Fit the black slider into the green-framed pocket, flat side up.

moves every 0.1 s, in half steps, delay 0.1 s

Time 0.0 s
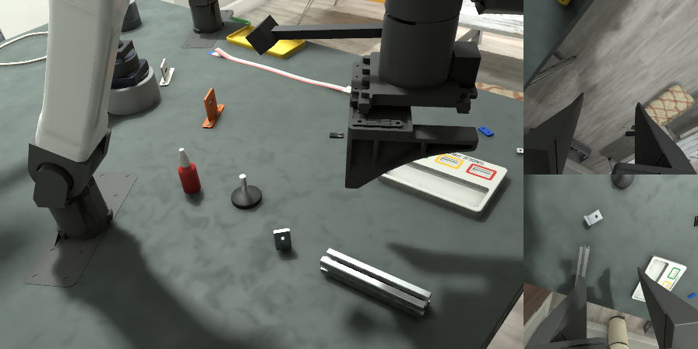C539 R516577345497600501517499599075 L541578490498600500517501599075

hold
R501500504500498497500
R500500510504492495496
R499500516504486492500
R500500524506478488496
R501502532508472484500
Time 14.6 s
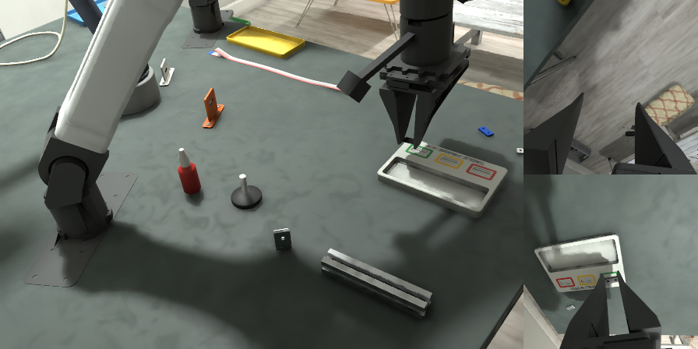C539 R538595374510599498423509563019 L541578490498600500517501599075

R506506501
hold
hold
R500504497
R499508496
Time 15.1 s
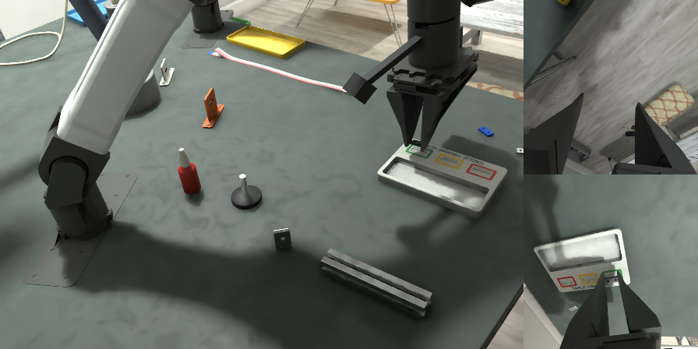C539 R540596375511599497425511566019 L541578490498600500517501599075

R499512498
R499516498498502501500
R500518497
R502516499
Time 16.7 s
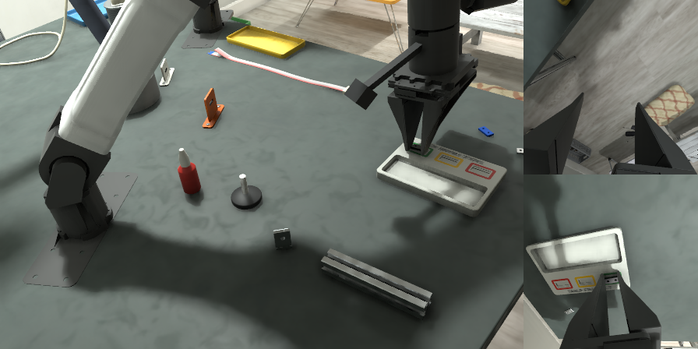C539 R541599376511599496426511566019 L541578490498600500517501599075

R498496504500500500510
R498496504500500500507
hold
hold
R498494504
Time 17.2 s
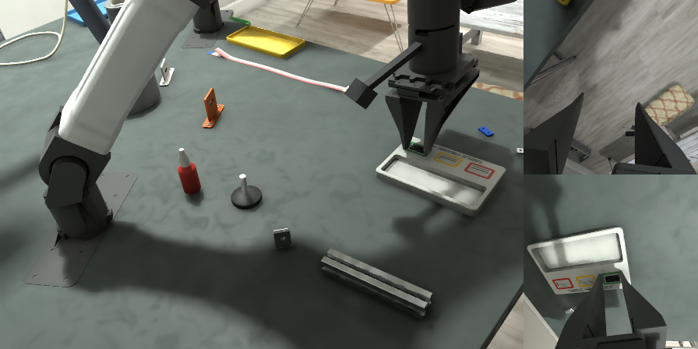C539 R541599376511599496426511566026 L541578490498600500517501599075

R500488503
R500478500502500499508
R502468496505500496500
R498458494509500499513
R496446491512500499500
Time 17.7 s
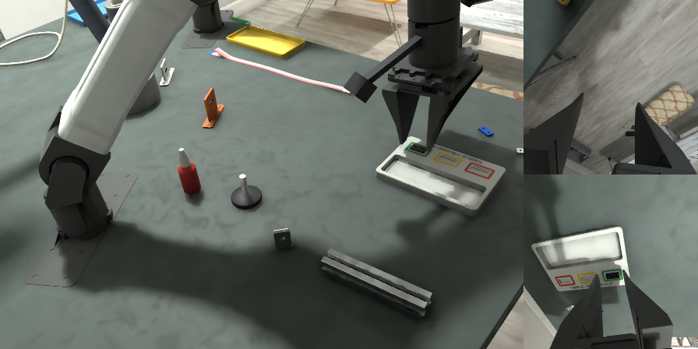C539 R541596376511599497426510566034 L541578490498600500517501599075

R495438489513500501513
R494438492514498499500
R494448495512498499500
R492462496509500499500
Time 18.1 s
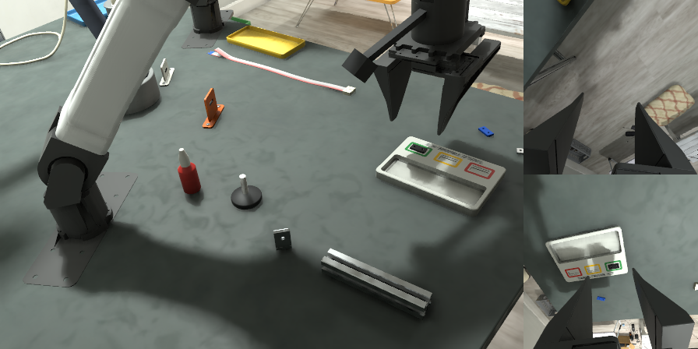C539 R540586374510599505425504566060 L541578490498600500517501599075

R496476498
R497484500
hold
hold
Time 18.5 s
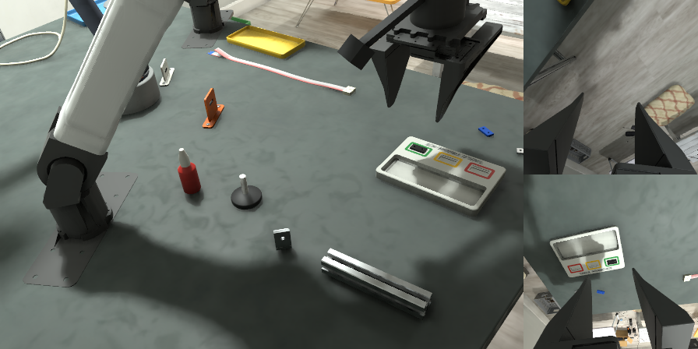C539 R538582374510599508425502567060 L541578490498600500517501599075

R502492499
hold
hold
hold
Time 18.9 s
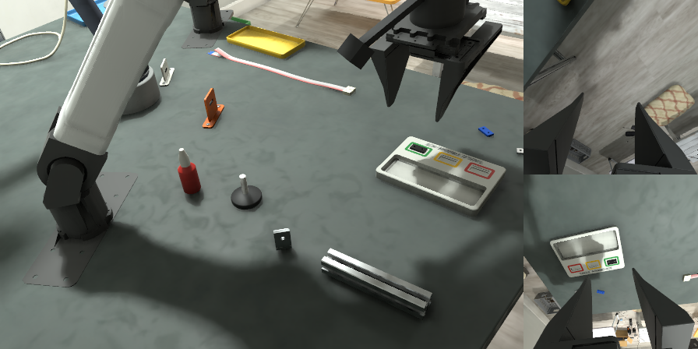C539 R538582373510599508426502567060 L541578490498600500517501599075

hold
hold
hold
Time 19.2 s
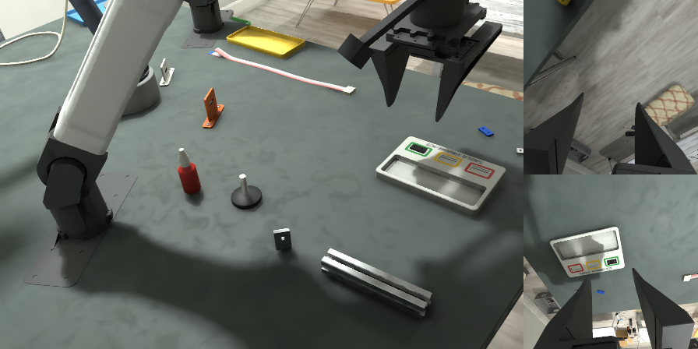C539 R538582373510599508426502567060 L541578490498600500517501599075

hold
hold
hold
hold
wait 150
done
